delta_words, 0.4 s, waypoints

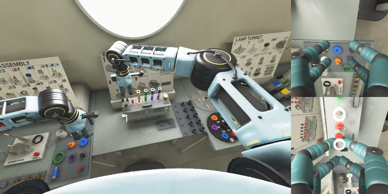R -97 462 357, 0 100 0, 19 0 -98, 7, tips 19 -12 130, 19 12 131, -19 5 128, -19 -5 128. L -264 496 168, 0 100 0, 21 0 -98, 32, tips 19 24 131, 19 -24 131, -19 -24 131, -19 23 131. Base. Head -5 55. Camera 716, 0 82 57, 100 0 0

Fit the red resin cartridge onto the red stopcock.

R right 1 down 3 tipaway 0 close 7t500526485i500458467m500469475r500532474 L right 0 close 1t500500500i500500500m500500500r500500500 B500500500 E499500
